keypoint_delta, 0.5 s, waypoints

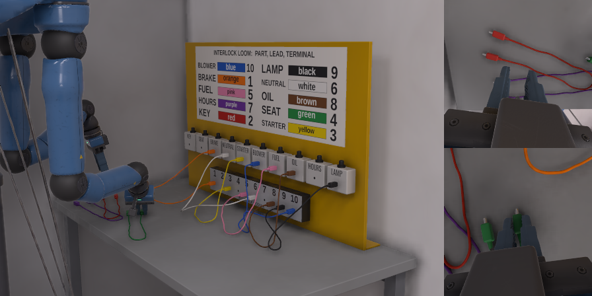R -285 577 1969, -4 73 68, 100 0 6, 13. L -444 461 2130, 23 97 10, 41 0 -91, 24. Base. Camera 596, 0 18 98, 100 2 0

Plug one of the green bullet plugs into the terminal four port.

R500387487543499503517499495 L500500500 B500500500
